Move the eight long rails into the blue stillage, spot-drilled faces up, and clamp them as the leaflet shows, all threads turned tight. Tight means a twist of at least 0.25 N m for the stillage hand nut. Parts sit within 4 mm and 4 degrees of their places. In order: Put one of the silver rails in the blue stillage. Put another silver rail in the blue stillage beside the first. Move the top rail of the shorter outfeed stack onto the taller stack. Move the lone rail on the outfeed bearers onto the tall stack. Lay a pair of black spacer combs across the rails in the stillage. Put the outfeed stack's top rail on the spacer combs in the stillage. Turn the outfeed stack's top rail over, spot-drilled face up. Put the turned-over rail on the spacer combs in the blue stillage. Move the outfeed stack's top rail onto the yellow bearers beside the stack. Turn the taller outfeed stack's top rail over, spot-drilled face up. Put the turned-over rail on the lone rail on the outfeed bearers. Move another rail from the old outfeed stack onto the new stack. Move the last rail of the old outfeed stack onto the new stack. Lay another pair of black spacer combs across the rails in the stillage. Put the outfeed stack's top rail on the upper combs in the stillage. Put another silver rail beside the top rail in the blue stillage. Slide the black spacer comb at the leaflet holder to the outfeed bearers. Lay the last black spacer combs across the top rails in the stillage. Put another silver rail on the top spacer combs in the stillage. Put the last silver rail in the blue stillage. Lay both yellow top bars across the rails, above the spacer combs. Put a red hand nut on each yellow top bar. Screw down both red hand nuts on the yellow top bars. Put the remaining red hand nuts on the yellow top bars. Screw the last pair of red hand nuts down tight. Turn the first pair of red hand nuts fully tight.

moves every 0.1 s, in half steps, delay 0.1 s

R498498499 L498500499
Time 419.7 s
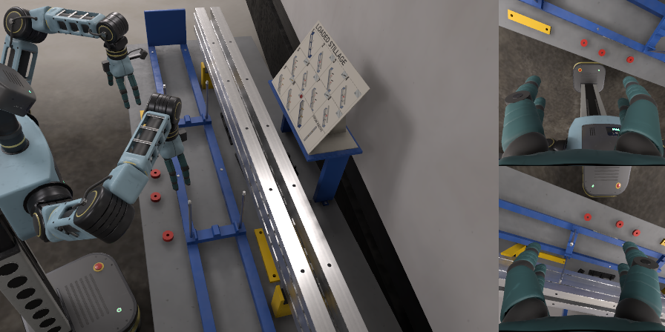C547 R466714444500600500441500581111t519434631i519566631m481566631r481434631e446670371 L419702512500600500559500419112t519566631i519434631m481434631r481566631e346663531

R498494499 L498494501
R498482499e501484502 L498484501e502484499
R498466501e501466502 L498466501e502466499
R496448501e501450502 L496448499e502452499
R496434501e499442504 L496434499e504446499
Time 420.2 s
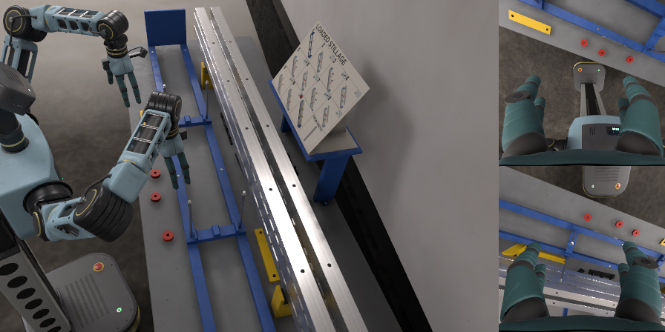C547 R466710444500600500441500581111t519434631i519566631m481566631r481434631e446666371 L419699512500600500559500419112t519566631i519434631m481434631r481566631e346658531

R496436499e499442504 L496436499e502446499
R498438499e499444502 L498440499e504446499
R498446499e501446502 L498446499e502446499
R498446501e501446502 L498446499e502446499
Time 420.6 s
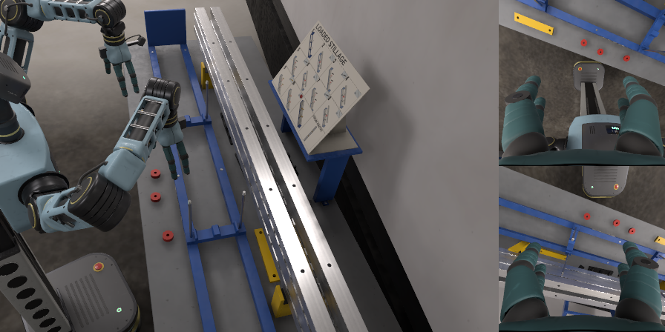C547 R466700444500600500441500581111t519434631i519566631m481566631r481434631e446657371 L419689512500600500559500419112t519566631i519434631m481434631r481566631e347649531

R498446501e501446502 L498446501e502446499
R498446499e501446502 L498446501e502448501
R498452499e502448499 L496452501e501448502
R498464499e504454499 L496464499e499454504
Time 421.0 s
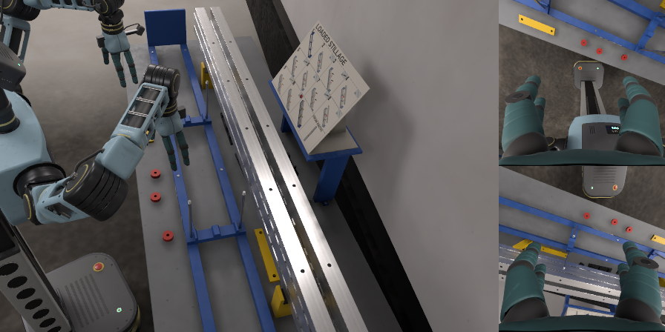C547 R466691444500600500441500581111t519434631i519566631m481566631r481434631e446648371 L419680512500600500559500419112t519566631i519434631m481434631r481566631e347641531

hold
L498492499
hold
hold
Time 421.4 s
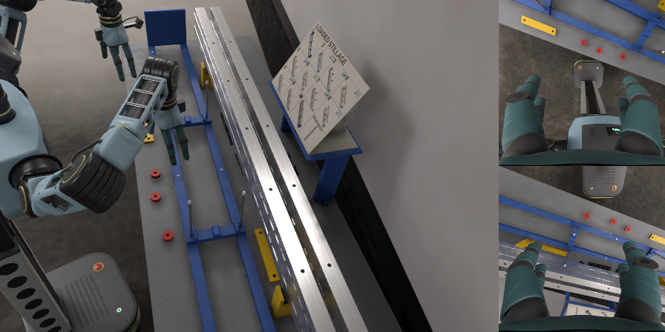C547 R466688444500600500441500581111t519434631i519566631m481566631r481434631e446644371 L419676512500600500559500419112t519566631i519434631m481434631r481566631e346637532

hold
R496496499
hold
R496498501502500499500
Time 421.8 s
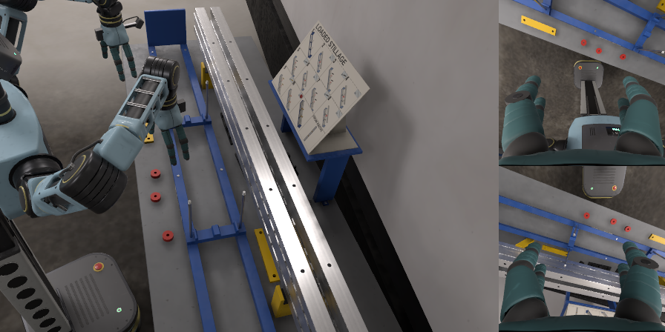C547 R466688444500600500441500581111t519434631i519566631m481566631r481434631e446644371 L419676512500600500559500419112t519566631i519434631m481434631r481566631e346637531

R493500504507500504500
R484502511516498512500e494502487
R476502517528498519500e488502479
R466498528541500528500e480502466
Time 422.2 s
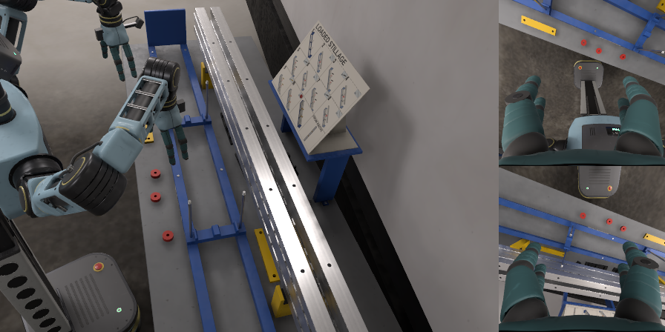C547 R464688445495600507441491580111t519434631i519566631m481566631r481434631e445645369 L419676512500600500559500419112t519566631i519434631m481434631r481566631e346637531

R461488540557502534500e477508455
R461472553574508541500e474514445
R469450561590516545500e472522437
R487422566605528547500e470532430
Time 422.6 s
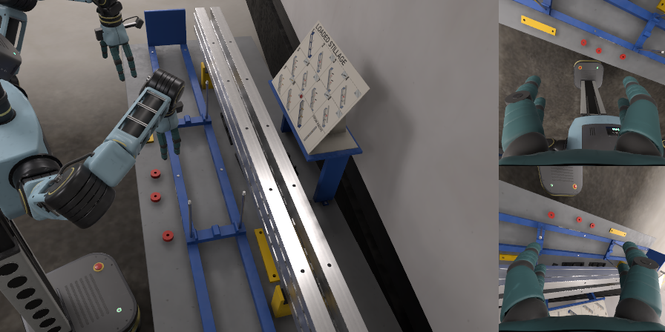C547 R458685454475587543450450571111t519434631i519566631m481566631r481434631e441646360 L419676512500600500559500419112t519566631i519434631m481434631r481566631e346637532

R517394560616544550500e469544426
R556374544621562553500e470556423
R604370516618580558500e475568426
R649394483608598567500e480578431
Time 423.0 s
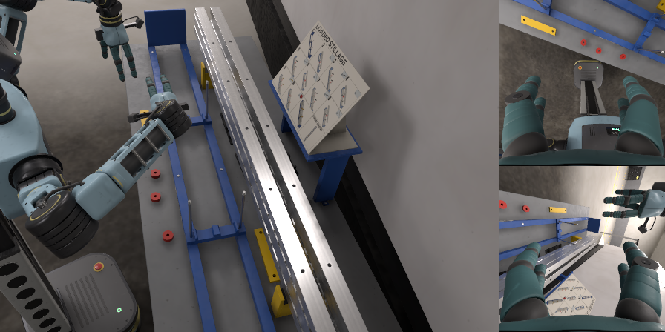C547 R465665464479533592488406531111t519434631i519566631m481566631r481434631e436654348 L419676512500600500559500419112t519566631i519434631m481434631r481566631e346637532

R683448448591610578500e486588437
R691528427562616595500e495596447
R668622424529608610500e505600459
R609710438496590624500e515600473
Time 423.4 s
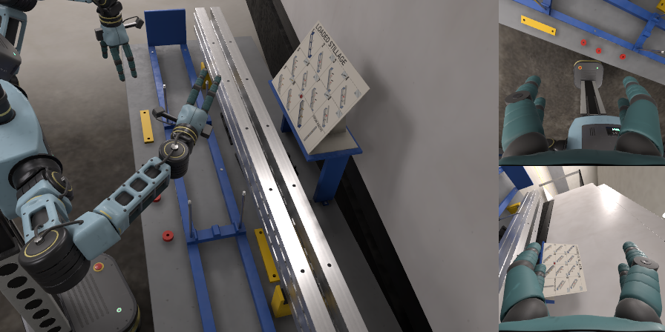C547 R497662454535494593539410480111t519434631i519566631m481566631r481434631e434668339 L419676512500600500559500419112t519566631i519434631m481434631r481566631e346637532

R538766458463564625500e525596487
R487770468437540609500e538588504
R469730465417518582500e549574517
R476678453407500553500e556558530
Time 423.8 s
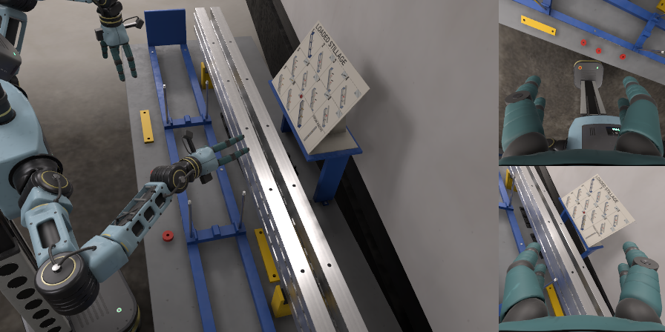C547 R502705446551544574579442480111t519434631i519566631m481566631r481434631e438682338 L419676512500600500559500419112t519566631i519434631m481434631r481566631e346637532

R485634440403484538500e561550539
R487602433407474531500e560540543
R478576431413466529500e557534546
R471552433421462529500e553524547 Le502500501
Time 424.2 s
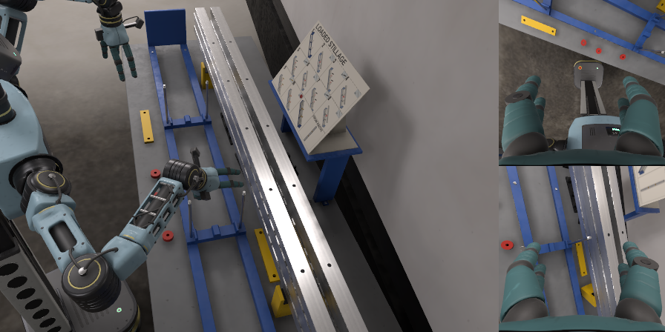C547 R500725435531584545589458517111t519434631i519566631m481566631r481434631e447689344 L419676512500600500559500419112t519566631i519434631m481434631r481566631e346637531

R466534437429460528500e550518546
R466516445437462528500e546512545
R467506451447464525500e539506541 L496498501
R472498460457470523500e531500535 Le502500501
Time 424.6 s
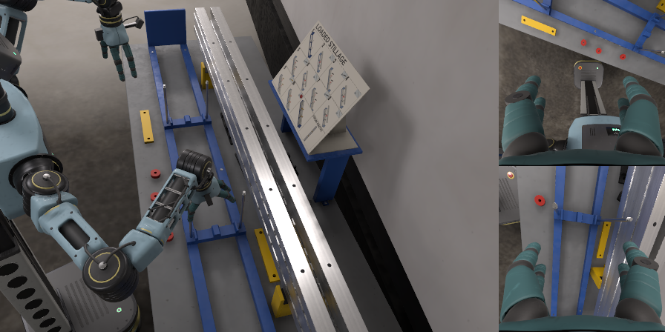C547 R494730425510598516587484547111t519434631i519566631m481566631r481434631e453691350 L419676512500600500559500419112t519566631i519434631m481434631r481566631e346637532

R476494467468476517500
R483492478477484513500
R490494486485490506500
hold
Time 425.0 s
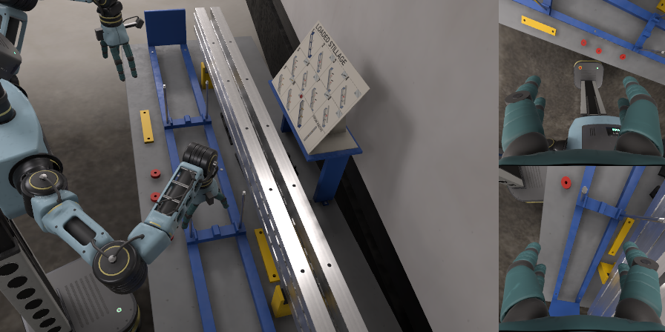C547 R491730420500600501581499558111t519434631i519566631m481566631r481434631e456691353 L419676512500600500559500419112t519566631i519434631m481434631r481566631e347637532

hold
hold
R496498501500500500500
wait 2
L499502498498500499500
R498498501 L506506490493500496500
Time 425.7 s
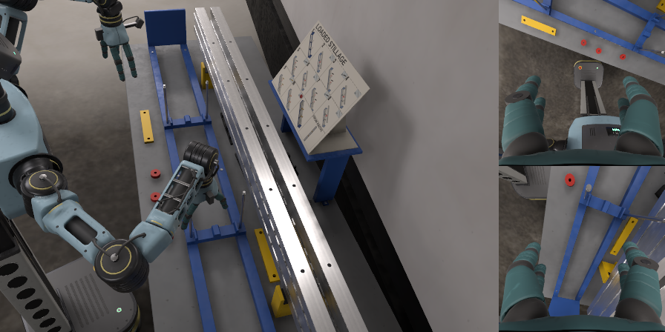C547 R491730420500600500581500559111t519434631i519566631m481566631r481434631e456691354 L419676512500600500559500419112t519566631i519434631m481434631r481566631e347637532

L514512477485498490500
L527518463475498484500e501514512
L539522447464494477500e501518518
L547522433453492474500e503524524
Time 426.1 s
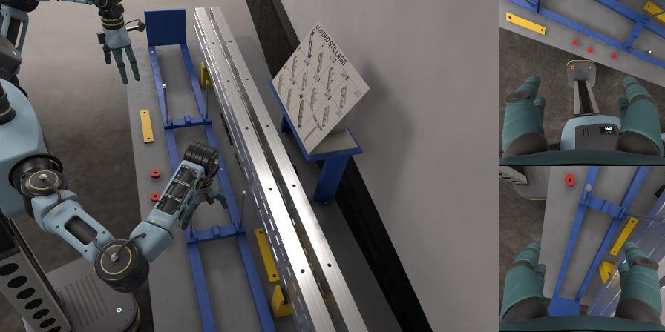C547 R491730420500600500581500559111t519434631i519566631m481566631r481434631e456691354 L424679507507599488559486421112t519566631i519434631m481434631r481566631e347638534

L556514418441486469500e503530532
L564504409430480466500e501536539
L568488404419472465500e500542544
L572470409409464465500e497548547
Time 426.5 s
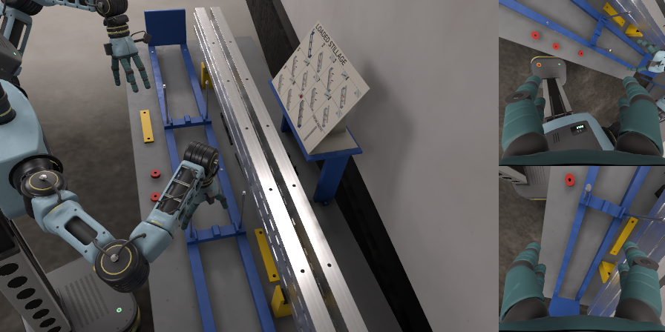C547 R491730420500600500581500559111t519434631i519566631m481566631r481434631e456691354 L435680491526586456561450438112t519566631i519434631m481434631r481566631e348643539

L573450421399454466500e495554549
L575432443390444471500e491560550
L576420476383434477500
L576416518379426484500
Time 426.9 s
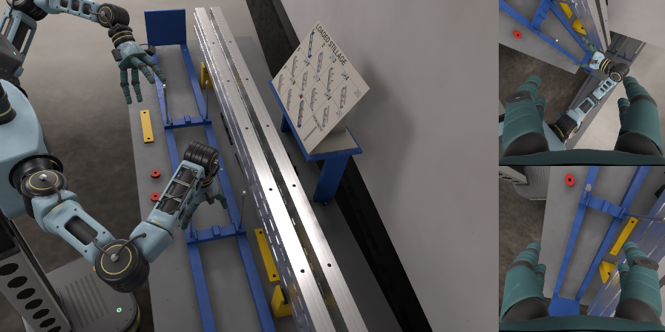C547 R491730420500600500581500559111t519434631i519566631m481566631r481434631e456691354 L448670479555545429560420495112t519566631i519434631m481434631r481566631e347652546

L571424561377418491500
L561440599375412498500
L546464624377408506500
L526492642379406513500e485574533
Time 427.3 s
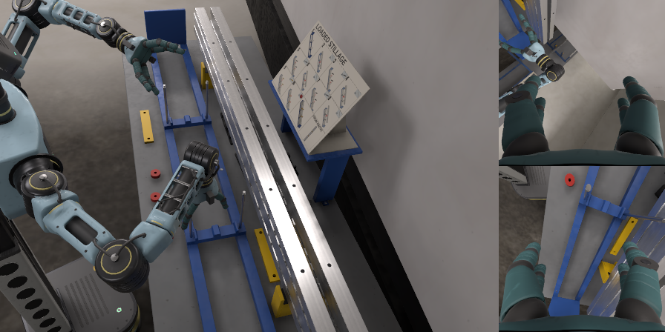C547 R491730420500600500581500559111t519434631i519566631m481566631r481434631e456691354 L461658492586499449541444571112t519566631i519434631m481434631r481566631e344662553

L504528655382404523500e485572529
L482570678381400534500e483578528
L452618707378392547500e471572523
L415664730371384557500e456574521
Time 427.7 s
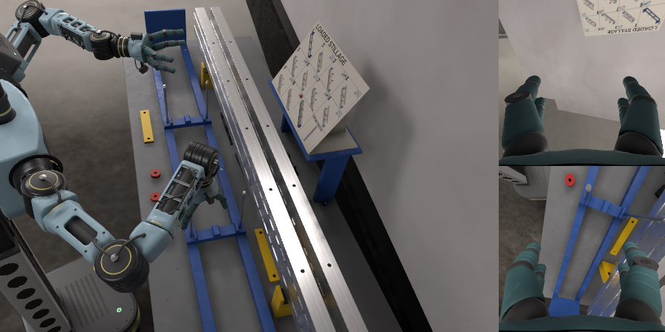C547 R491730420500600500581500559111t519434631i519566631m481566631r481434631e456691354 L461666521600499506495509599112t519566631i519434631m481434631r481566631e340674558

L369702728370376568500e444568516
L324724699370374576500e436562510
L288718655377376580500e433554504
L276692611386384576500e433544498
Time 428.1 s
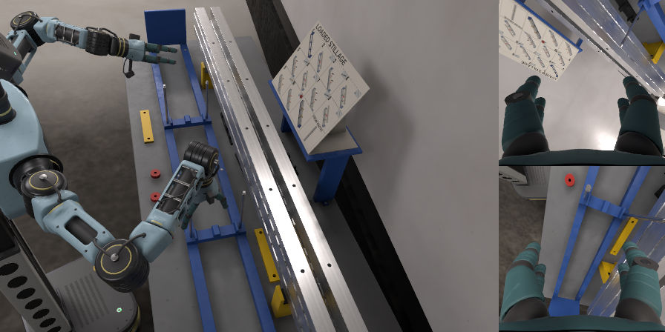C547 R491730420500600500581500559111t519434631i519566631m481566631r481434631e456691354 L436701557568557547427551545112t519566631i519434631m481434631r481566631e329685560

L280654575397394569500
L300614548406406558500
L328578530417416546500
L357552516431428536500
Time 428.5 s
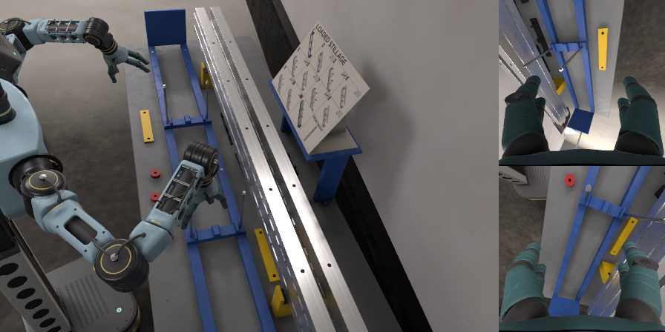C547 R491730420500600500581500559111t519434631i519566631m481566631r481434631e456691354 L402724567519594527407527474112t519566631i519434631m481434631r481566631e316690558

L386532507444440528500
L413518502456456521500
L439510498469470515500
L466504497482482509500
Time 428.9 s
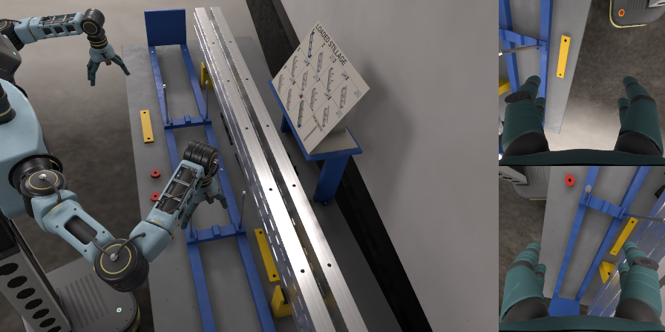C547 R491729420500600500581500559111t519434631i519566631m481566631r481434631e456691354 L385729568502600503417504444112t519566631i519434631m481434631r481566631e310690556

hold
hold
hold
hold
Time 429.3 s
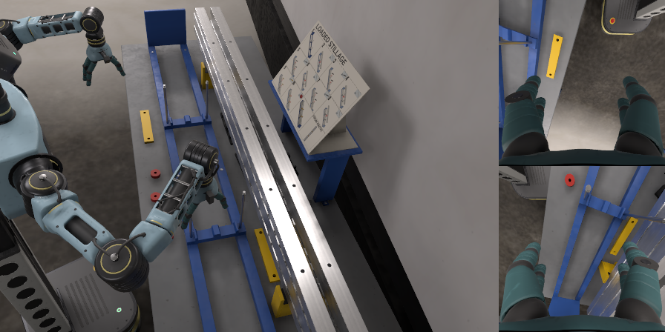C547 R491730420500600500581500559111t519434631i519566631m481566631r481434631e456691354 L383729568500600500419500441112t519566631i519434631m481434631r481566631e309690556

hold
L495498497
hold
hold
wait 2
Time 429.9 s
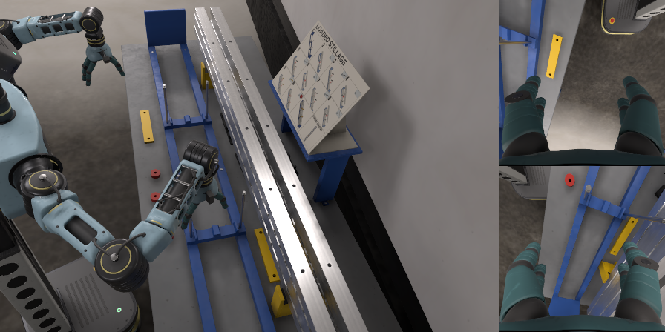C547 R491730420500600500581500559111t519434631i519566631m481566631r481434631e456691354 L383729567500600500419500441112t519566631i519434631m481434631r481566631e309690556

B502501499
B508504494
B517508488
B527513482
B536517477
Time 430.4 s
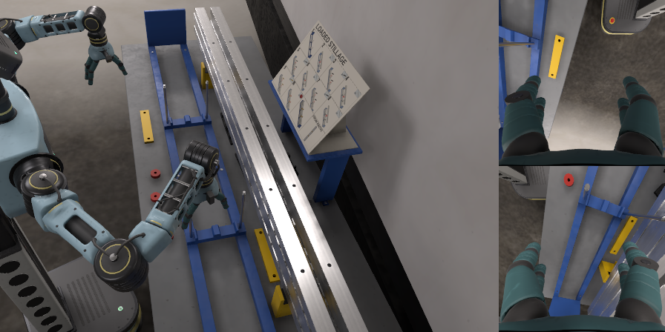C547 R492729421500600500582500557111t519434631i519566631m481566631r481434631e457691357 L388728570500600500418500443112t519566631i519434631m481434631r481566631e316690564

B544521472
B550523467
B554525464
B557526462
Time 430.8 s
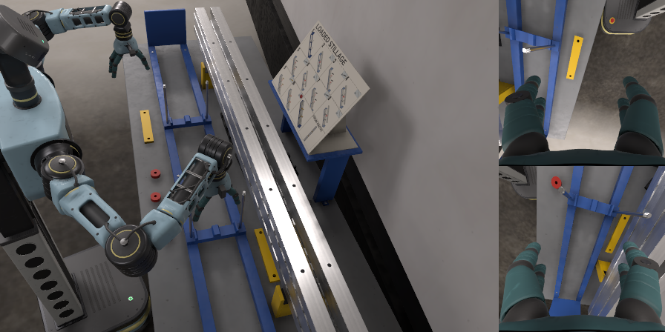C547 R502729428500600500587500550111t519434631i519566631m481566631r481434631e461691367 L411729586500600500413500450112t519566631i519434631m481434631r481566631e340690586

B559527461
B560527461
B558526462
B554524464
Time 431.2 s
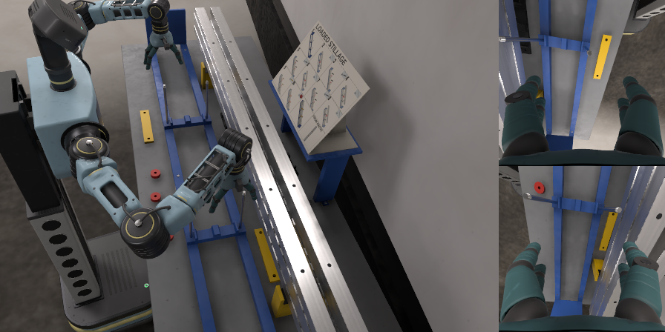C547 R514729435500600500592500540111t519434631i519566631m481566631r481434631e467691378 L442729602500600500408500460112t519566631i519434631m481434631r481566631e371690609

B549522467
B543520471
B536517476
B527513482
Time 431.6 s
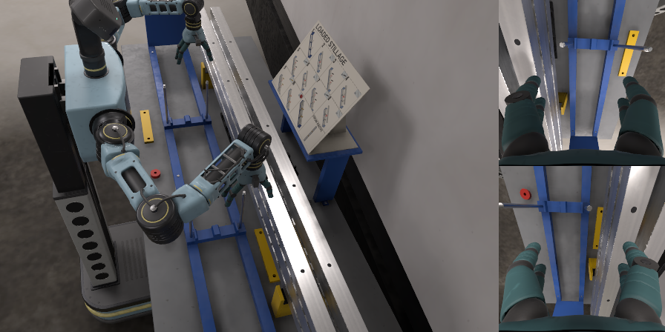C547 R525730438500600500595500531111t519434631i519566631m481566631r481434631e471691386 L468729612500600500405499469112t519566631i519434631m481434631r481566631e396690625

B518509488
B508505495
hold
hold
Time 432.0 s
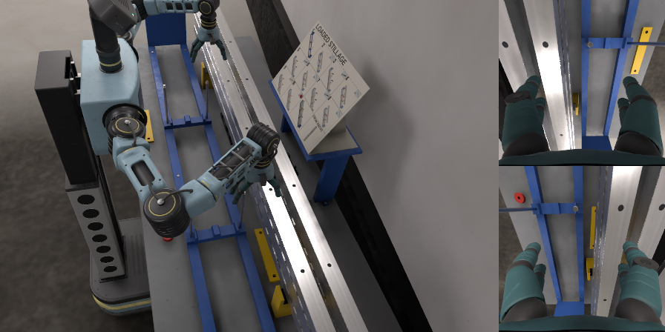C547 R528730440500600500596500528111t519434631i519566631m481566631r481434631e473691388 L477729615499600500404499472112t519566631i519434631m481434631r481566631e402690629

hold
hold
hold
hold
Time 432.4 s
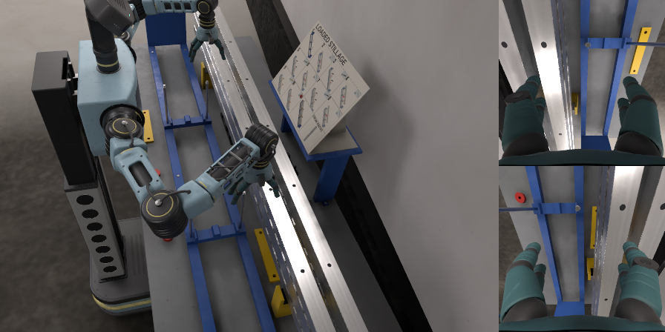C547 R528730440500600500596500528111t519434631i519566631m481566631r481434631e473691389 L476729615500600500404500472112t519566631i519434631m481434631r481566631e403690629

hold
hold
hold
hold
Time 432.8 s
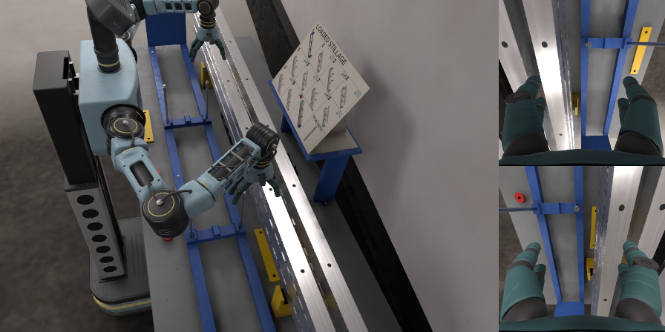C547 R528729440500600500596500528111t519434631i519566631m481566631r481434631e473691389 L476729615500600500404500472112t519566631i519434631m481434631r481566631e402690629

R534520511t500503500i500497500m500497500r500504500 L532522512t500497500i500504500m500504500r500497500
R571540524t500512500i500488500m500488500r500512500 L567542523t500488500i500512500m500512500r500488500
R599556532500498500500t500512500i500488500m500488500r500512500 L592560530500498500500t500488500i500512500m500512500r500488500
R603560533t500511500i500489500m500489500r500511500 L596562531t500489500i500511500m500511500r500489500
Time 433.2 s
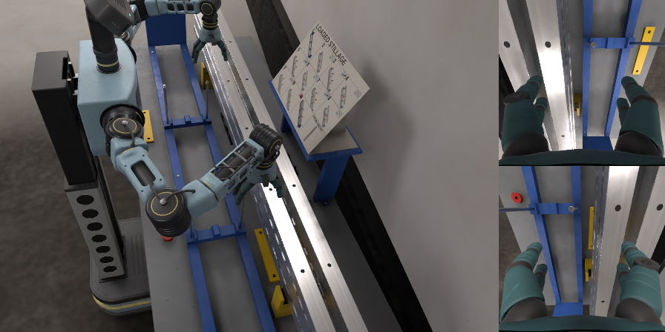C547 R534733442500600500596500528100t519442632i519559632m481559632r481441632e480693394 L482733617499600499404499472101t519558632i519441632m481441632r481559632e410692628

R575544524t500511500i500489500m500489500r500511500 L571546522t500489500i500511500m500511500r500489500
R539524514t500511500i500489500m500489500r500511500 L539526512t500489500i500511500m500511500r500489500
R511508503t500502500i500497500m500497500r500503500 Lt500498500i500503500m500503500r500497500
Rt500510499i500483499m500483499r500517499 Lt500490499i500517499m500517499r500483499
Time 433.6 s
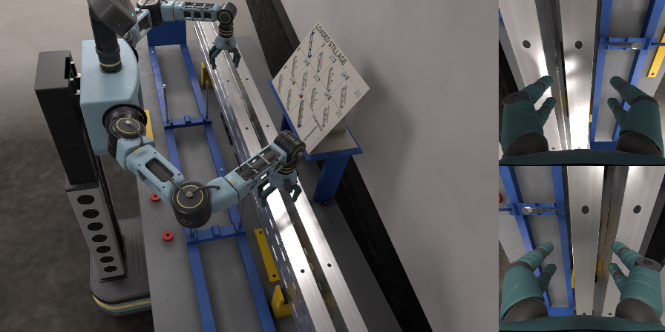C547 R547740446499600500596501529074t519455631i519546632m481546632r481454631e486696400 L494740620499600499404499471075t519545631i519454631m481454631r481546632e418694627

Rt500500499i500500499m500500499r500501500 L498500499501500498500t500499500i500502500m500502500r500498500
Rt500512499i500484499m500484499r500516499 Lt500487499i500518499m500518499r500482499
Rt500499500i500503500m500503500r500497500 Lt500502500i500497500m500497500r500503500
Lt500503500
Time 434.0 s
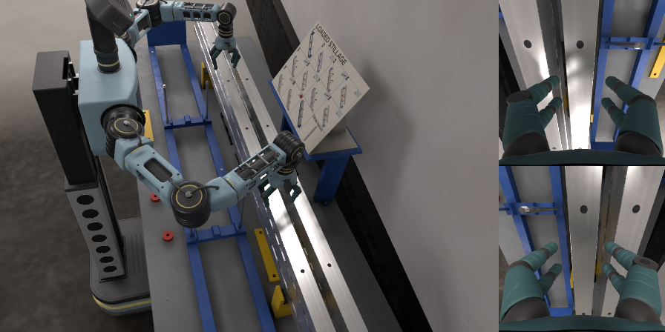C547 R547740446500600500596500529057t519463631i519536631m481536631r481464631e486696400 L494740620500600500404500471055t519537631i519465631m481465631r481535631e418694627

hold
hold
R496496499 L496498499
R496496499
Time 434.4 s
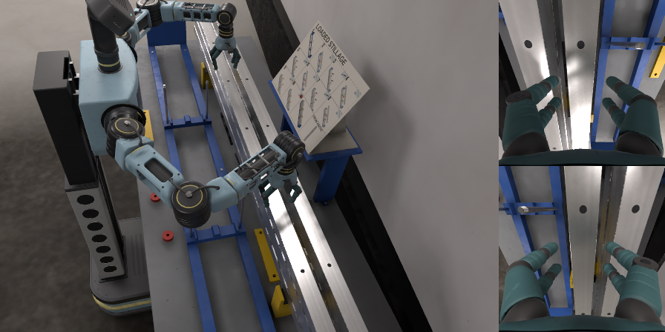C547 R547740446500600500596500529066t519459631i519542631m481542631r481459631e486696400 L494740620500600500404500471067t519542631i519459631m481459631r481541631e418694627

Rt500499500
R496498499
hold
hold
hold
